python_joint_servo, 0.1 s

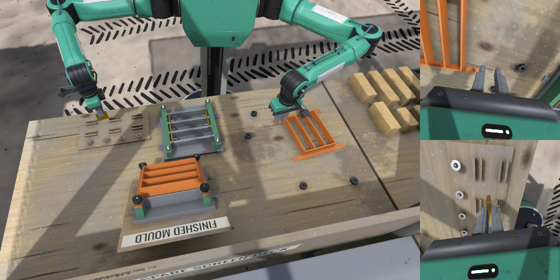R joints 98 79 -101 105 -90 86 -88, 511 -495 102, 1 0 -100, -91 -41 -1, 7. L joints 92 51 -93 108 91 -88 -105, 556 243 115, 0 0 -100, 29 -96 0, 19. Torso joints 607. Base. Camera 1188 -58 953, -54 2 -84, 1 100 1
right.servo_j([1.703, 1.378, -1.760, 1.837, -1.566, 1.499, -1.539])
right.gripper.move(0.007)
left.servo_j([1.610, 0.882, -1.628, 1.894, 1.584, -1.535, -1.833])
left.gripper.move(0.019)
torso.move(0.607)
base.move(0.000, 0.000, 0.000)

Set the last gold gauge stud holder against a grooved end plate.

right.servo_j([1.699, 1.299, -1.750, 1.886, -1.559, 1.499, -1.560])
right.gripper.move(0.000)
left.servo_j([1.612, 0.883, -1.627, 1.895, 1.586, -1.537, -1.833])
torso.move(0.606)
